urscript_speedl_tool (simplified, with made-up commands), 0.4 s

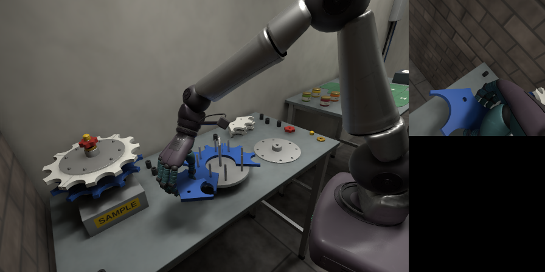R -92 397 459, 0 100 0, -60 0 -80, 53, tips 15 12 125, 21 81 125, 4 79 125, -12 81 121, -28 76 109. Base. Camera 1374, -4 48 88, 100 8 0

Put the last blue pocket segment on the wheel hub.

speedl(in_tool([0.028, -0.028, -0.015, 0.00, 0.01, 0.73]), a=5)
rq_move(153)
set_thumb([0.000, 0.000, 0.000])
set_index([0.000, 0.000, 0.000])
set_middle([0.000, 0.000, 0.000])
set_ring([0.000, 0.000, 0.000])
set_little([0.000, 0.000, 0.000])
set_base([0.000, 0.000, 0.000])
